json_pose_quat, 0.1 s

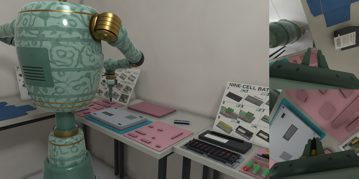R 440 -1 116, 1 0 -100, 82 58 1, 14. L 264 387 199, 1 0 -100, 76 64 1, 22. Base. Camera -842 -786 506, 88 42 -22, 43 -90 1
{"right": {"position": [0.440, -0.001, 0.116], "rotation": [0.002, 0.461, 0.887, 0.003], "gripper": 0.014}, "left": {"position": [0.264, 0.387, 0.199], "rotation": [0.003, 0.421, 0.907, 0.002], "gripper": 0.022}, "base": [0.000, 0.000, 0.000]}

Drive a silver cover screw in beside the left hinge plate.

{"right": {"position": [0.439, -0.002, 0.117], "rotation": [0.001, 0.361, 0.932, 0.003], "gripper": 0.000}}
